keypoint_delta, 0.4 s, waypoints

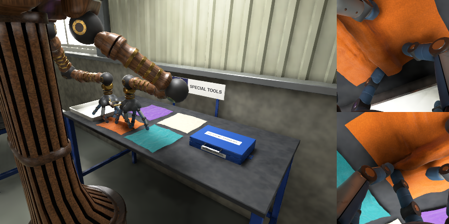R -232 553 1215, 0 100 0, 39 0 92, 0, tips 0 -11 182, 115 0 177, 0 7 182, -116 0 177. L -397 560 1330, 0 100 0, -39 0 -92, 52, tips 0 36 179, 143 0 160, 0 -36 179, -146 0 157. Base. Camera 579, 0 36 93, 100 -1 0

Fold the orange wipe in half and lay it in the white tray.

R500501500498499496502499504t500533477i500500500m500456467r500500500 L500504500519499548478499452t500473486i493500505m500539478r507500506 B500500500
